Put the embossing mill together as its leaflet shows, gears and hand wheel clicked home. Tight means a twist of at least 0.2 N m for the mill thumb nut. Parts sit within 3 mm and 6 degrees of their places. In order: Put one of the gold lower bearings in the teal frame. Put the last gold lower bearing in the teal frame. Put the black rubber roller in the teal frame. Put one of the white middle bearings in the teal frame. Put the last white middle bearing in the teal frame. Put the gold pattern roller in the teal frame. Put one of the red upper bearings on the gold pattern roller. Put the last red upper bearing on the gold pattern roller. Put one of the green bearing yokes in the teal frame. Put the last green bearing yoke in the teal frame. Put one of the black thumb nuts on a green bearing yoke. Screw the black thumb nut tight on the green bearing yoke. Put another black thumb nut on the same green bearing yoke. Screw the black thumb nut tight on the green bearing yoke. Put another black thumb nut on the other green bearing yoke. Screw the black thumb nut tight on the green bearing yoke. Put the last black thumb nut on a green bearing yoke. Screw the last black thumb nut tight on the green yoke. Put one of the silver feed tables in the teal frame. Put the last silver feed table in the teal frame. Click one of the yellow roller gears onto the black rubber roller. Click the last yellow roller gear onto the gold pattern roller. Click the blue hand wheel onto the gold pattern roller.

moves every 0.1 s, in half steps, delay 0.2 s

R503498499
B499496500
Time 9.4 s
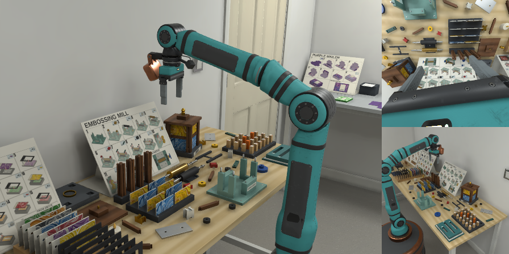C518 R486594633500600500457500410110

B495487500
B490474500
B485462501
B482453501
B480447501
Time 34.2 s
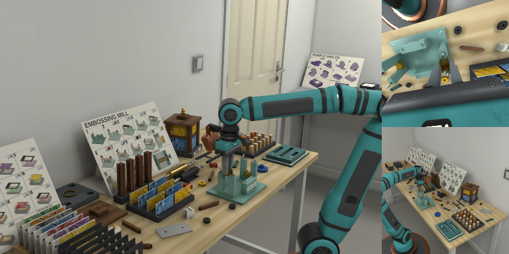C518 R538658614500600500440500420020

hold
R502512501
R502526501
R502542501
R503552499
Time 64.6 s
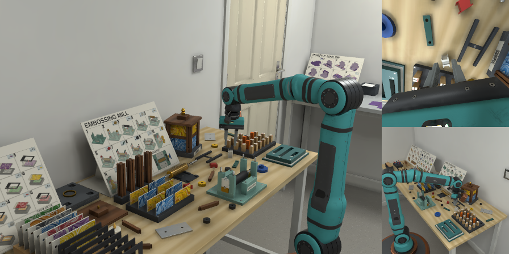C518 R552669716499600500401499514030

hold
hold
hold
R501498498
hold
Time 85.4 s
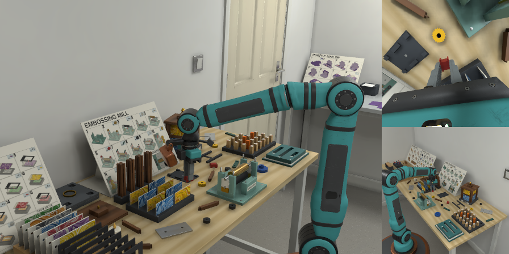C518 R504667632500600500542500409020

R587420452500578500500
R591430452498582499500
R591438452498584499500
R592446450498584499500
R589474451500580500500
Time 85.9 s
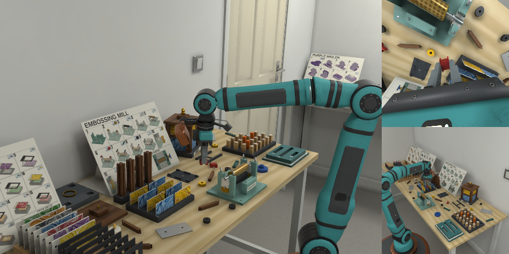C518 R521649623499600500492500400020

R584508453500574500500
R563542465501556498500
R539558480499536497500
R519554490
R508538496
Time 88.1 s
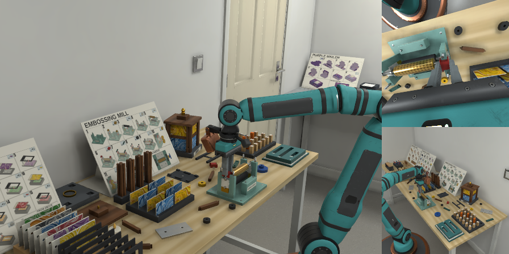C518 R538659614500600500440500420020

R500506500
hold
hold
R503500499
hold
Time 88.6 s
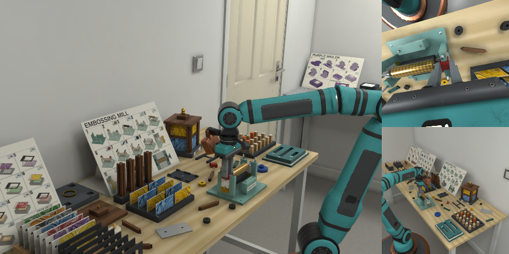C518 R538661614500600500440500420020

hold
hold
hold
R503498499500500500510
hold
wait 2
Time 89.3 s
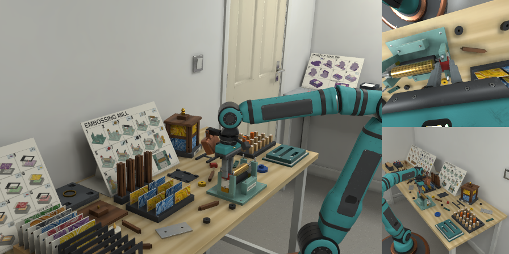C518 R538661614500600500440500420030

R501474509499498502500
R500428525499492502500
R497412558500482500500
R493436599502470501500
R490484630502460501500
R489524647502456501500
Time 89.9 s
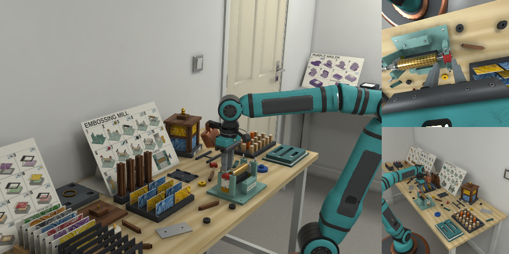C518 R537650622500600500447499415030

R489544653500454500500
R489556653503454499500
R489558653503452499500
R489560653503452499500
R490560654502454501500
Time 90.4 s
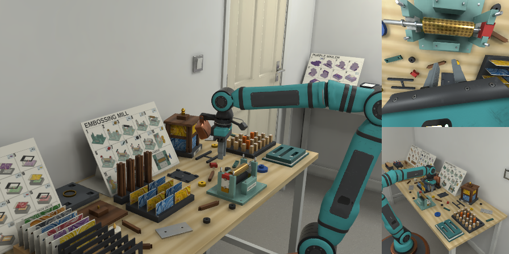C518 R535656649500600499473499404030

R489560653502454501500
R491558639502458501500
R494554612502466501500
R496544579502476501500
R499530546504484501500
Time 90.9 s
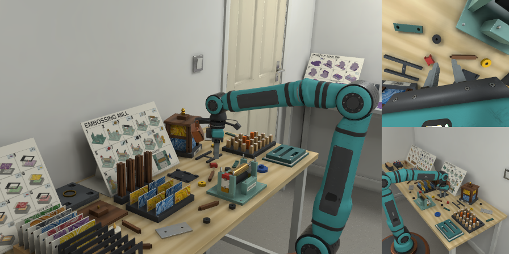C518 R532669679500600499505499400030

R500520523
R500510511503496499500
hold
hold
hold
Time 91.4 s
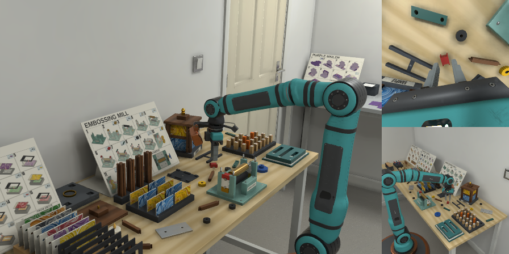C518 R532674688500600500514500401030

hold
R501516498
R501532498
R501538498
R501532498
R501520498
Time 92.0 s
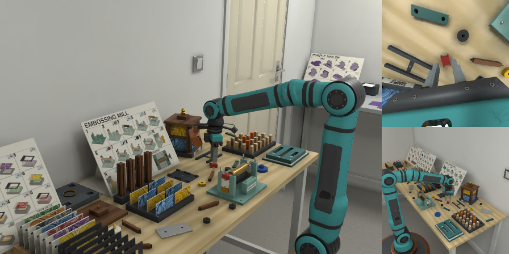C518 R531678688500600500514500401030

hold
hold
R503500499
R503500499500500500470
hold
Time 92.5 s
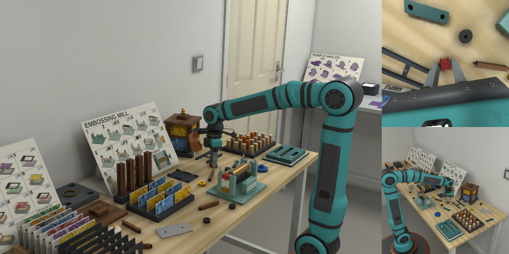C518 R531681688500600500514500401030

R500498500
hold
hold
hold
R511450487499506502500
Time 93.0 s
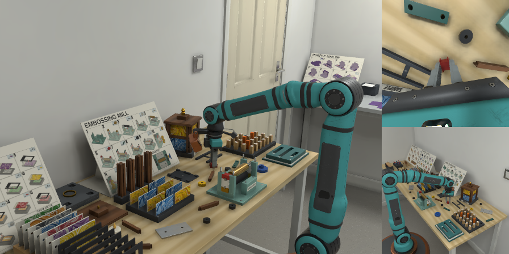C518 R531681688500600500514500401020

R523402470499516502500
R545374444502530501500
R563378423500542500500
R576396406500550500500
R583406398498556499500
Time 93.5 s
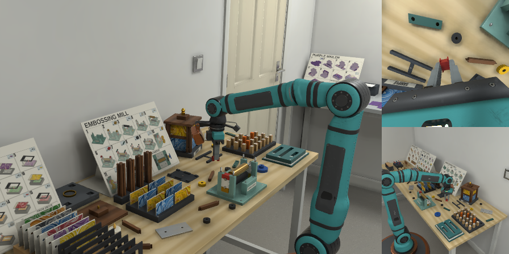C518 R536667683500600500504500400020

R587412393498560499500
R589418391498562499500
R592438388500562500500
R589466391498560499500
R570512415498546499500
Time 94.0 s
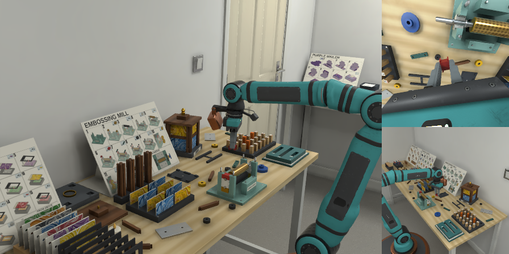C518 R554647659499600500459500409020

R545550444498530499500
R523558472499516497500
R508544488
R503524497
hold
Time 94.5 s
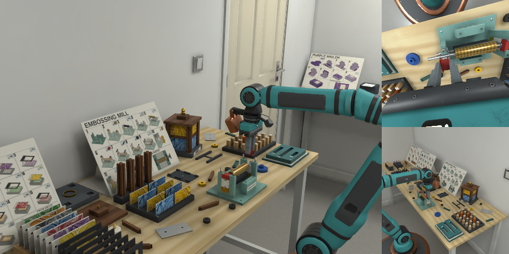C518 R564654648500600500440500420020

hold
hold
R500500500
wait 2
R503500499
R503502499
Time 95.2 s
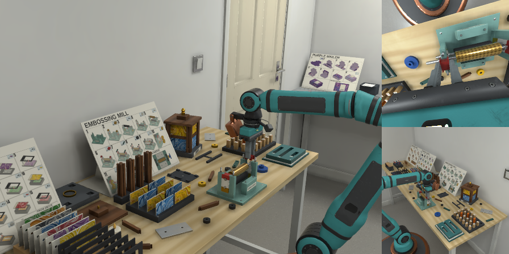C518 R564655648500600500440500420020

R501504498
R500508500
R500508500
R500510500
R500510500
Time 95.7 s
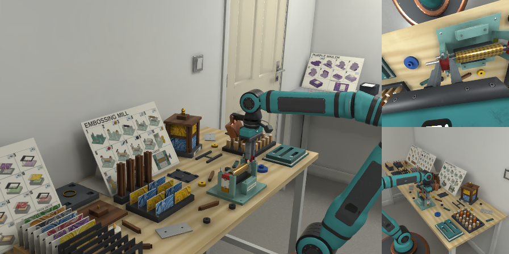C518 R564656647500600500440500420020

R500514500
R500498500
hold
R503488499
hold
hold
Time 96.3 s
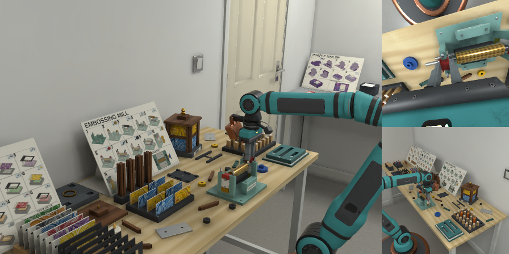C518 R564657648500600500440500420020

hold
R502500501
R502502501
hold
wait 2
R501498498
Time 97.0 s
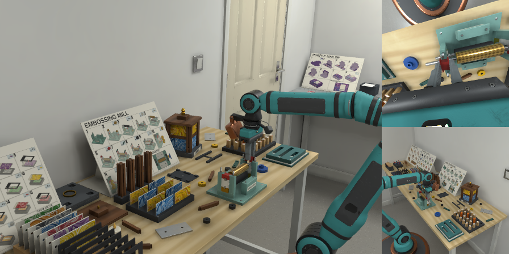C518 R564657648500600500440500420020

hold
R501500498
R500504500
R500508500
R502512501
R503512499
R503514499
R501512498
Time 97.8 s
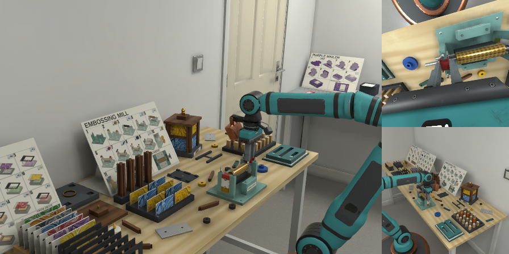C518 R564658648500600500440500420020

hold
R500504500
hold
R502500501
hold
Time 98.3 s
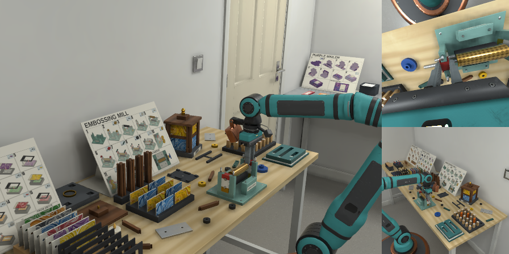C518 R564661647500600500440500420020

hold
R501500498500500500510
hold
hold
R502498501
R500470506500504500500
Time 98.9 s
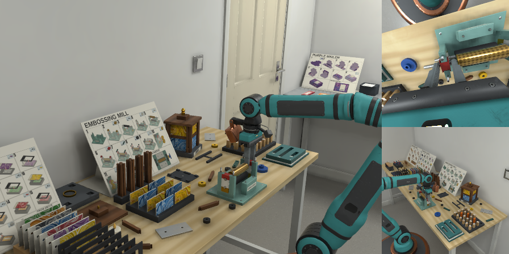C518 R564661647500600500440500420030

R499422515500512500500
R495406539500530500500
R492430571500556500500
R486480599500576500497
R483526615500588500500
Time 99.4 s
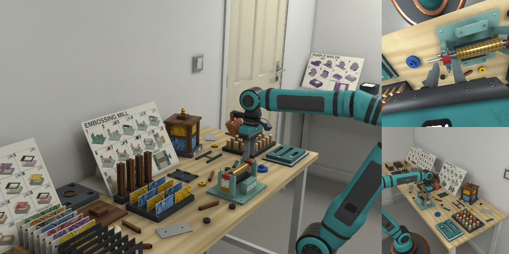C518 R563650651500600500432500426030

R483556621503592499500
R485568622503594499500
R485576622503594499500
R485582620502594501500
R486586607502584501500
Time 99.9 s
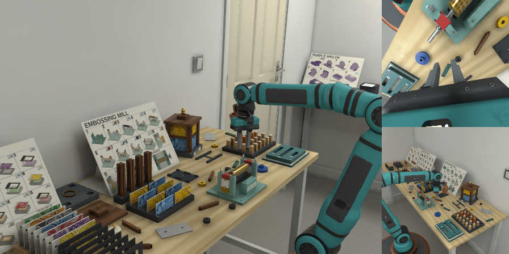C518 R559658677500600499401500487027

R490586583502566501500
R494574553501542498500
R499554527501524498500
R500532511
R501514503502504501500
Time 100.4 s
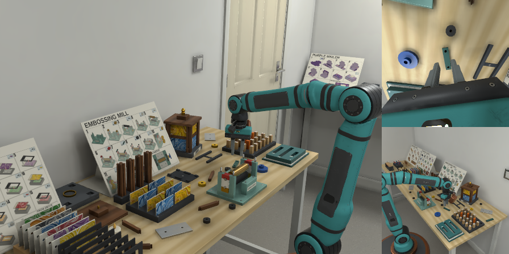C518 R557674693500600499405500530027

R500506500
hold
hold
hold
R503498499
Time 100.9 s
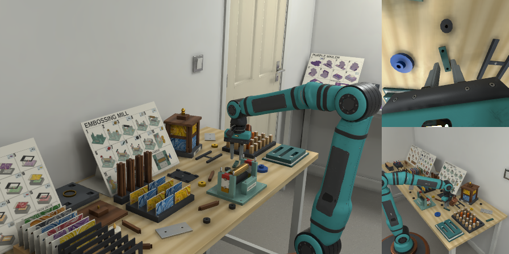C518 R557677694500600500405500532027

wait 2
R501514498
R501530498
R501536498
R501530498
R503518499
R503510499
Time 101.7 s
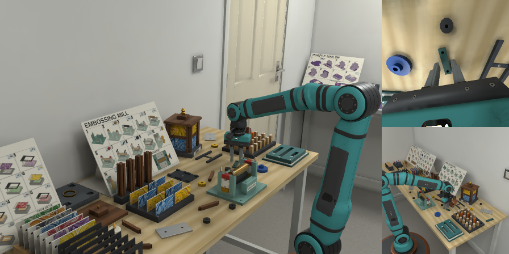C518 R557681694500600500405500532027

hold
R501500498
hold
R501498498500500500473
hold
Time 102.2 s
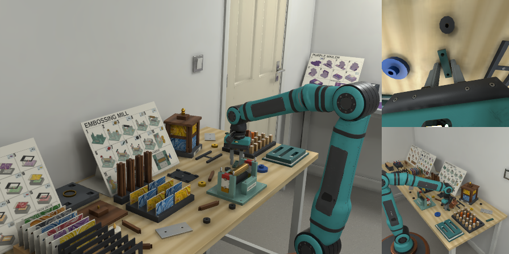C518 R557683694500600500405500532027

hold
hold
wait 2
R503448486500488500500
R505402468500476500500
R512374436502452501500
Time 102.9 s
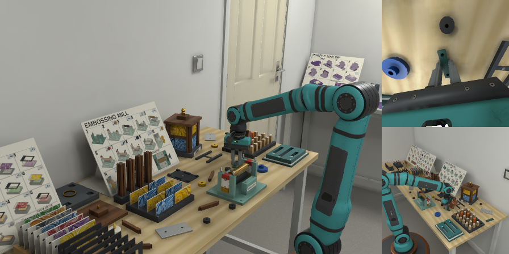C518 R557680693500600500404500529017

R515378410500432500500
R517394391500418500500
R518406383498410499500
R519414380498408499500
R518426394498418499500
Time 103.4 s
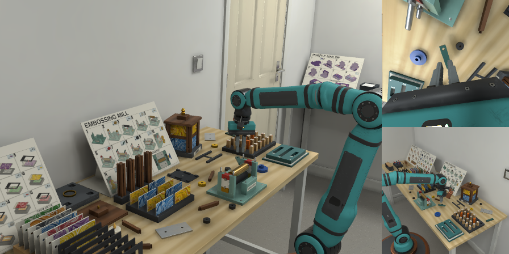C518 R559659676500600501401500485000

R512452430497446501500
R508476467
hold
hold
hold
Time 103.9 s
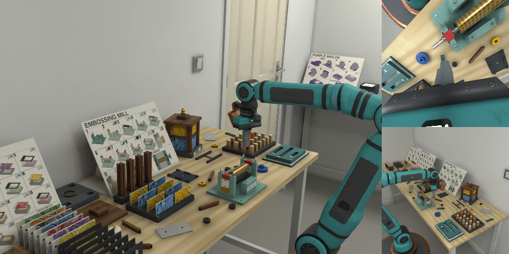C518 R562649662500600500413500450000

R499532527500508500500
R495568556500516500500
R493602574500522500500
R491614575500522500500
R493606561502518501500
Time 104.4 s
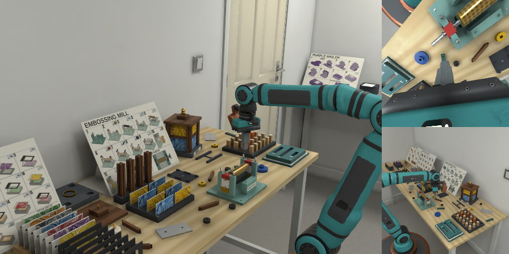C518 R561658669500600500410500456000

R496588547502514501528
R498560529
R500538517502506501500
R501520509
R501510503
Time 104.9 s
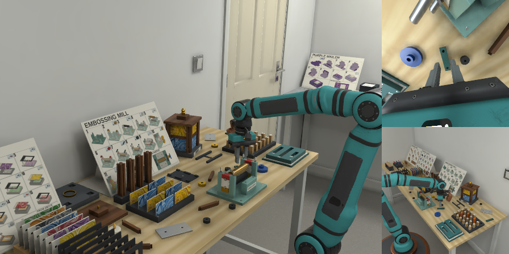C518 R560675679500600500406499465028

hold
hold
hold
R501514498500498500500
R499530496
R499536496
